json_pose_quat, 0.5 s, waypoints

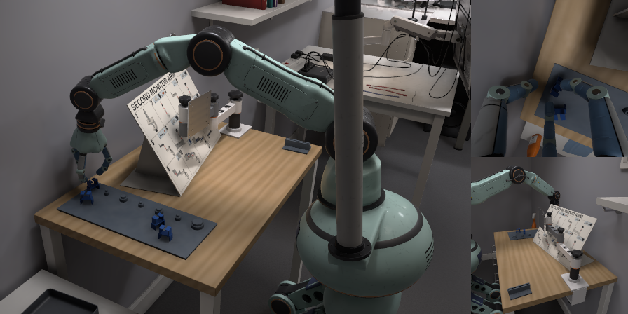R 639 171 844, 17 -3 -99, -97 17 -17, 42, tips 0 -29 147, 25 14 146, -25 14 147. Base. Camera -214 1012 1529, 37 -79 -48, -89 -45 5
{"arm": {"position": [0.639, 0.171, 0.844], "rotation": [0.053, -0.642, 0.762, -0.067], "gripper": 0.042, "thumb": [0.000, -0.029, 0.147], "index": [0.025, 0.014, 0.146], "middle": [-0.025, 0.014, 0.147]}, "base": [0.000, 0.000, 0.000]}

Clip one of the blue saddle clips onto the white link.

{"arm": {"position": [0.638, 0.172, 0.820], "rotation": [0.057, -0.650, 0.755, -0.066], "thumb": [0.000, -0.029, 0.146]}}
